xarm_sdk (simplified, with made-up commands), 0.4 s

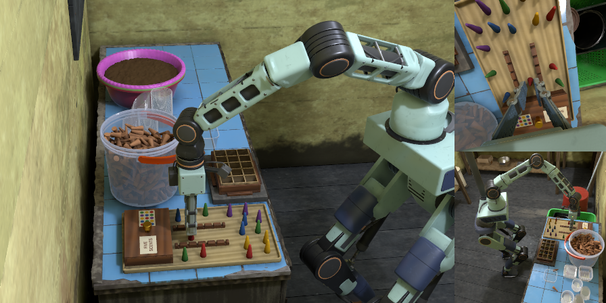R 584 -145 54, 0 0 -100, 37 93 0, 20. Base. Camera 1174 1014 1109, -43 -72 -54, -87 49 3
arm.set_servo_cartesian([584.4, -145.0, 54.1, -180.0, -0.2, 158.5])
arm.set_gripper_position(123)
base.move(0.0, 0.0, 0.0)

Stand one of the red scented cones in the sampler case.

arm.set_servo_cartesian([584.2, -145.0, 53.6, -180.5, -0.1, 158.5])
arm.set_gripper_position(43)
base.move(-0.1, 0.1, 0.0)
